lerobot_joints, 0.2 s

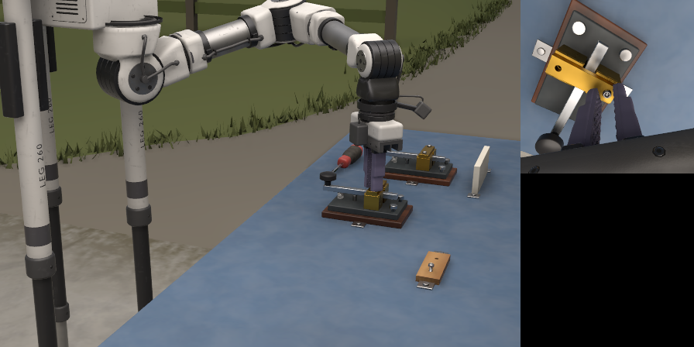R joints -64 104 92 107 77 84 -91, 715 85 923, 0 0 -100, 76 -65 0, 14. Torso joints 611. Base. Camera 1183 -1183 1375, -46 83 -31, 87 49 0
{"j1.pos": -64.0, "j2.pos": 104.2, "j3.pos": 92.4, "j4.pos": 107.0, "j5.pos": 77.3, "j6.pos": 83.7, "j7.pos": -91.3, "grip.pos": 13, "t1.pos": 611.0, "forward.pos": 0.0, "left.pos": 0.0, "turn_left.pos": 0.0}

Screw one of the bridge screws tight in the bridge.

{"j1.pos": -64.0, "j2.pos": 104.2, "j3.pos": 92.4, "j4.pos": 107.0, "j5.pos": 77.3, "j6.pos": 83.7, "j7.pos": -91.4, "grip.pos": 0, "t1.pos": 611.0, "forward.pos": 0.0, "left.pos": 0.0, "turn_left.pos": 0.0}
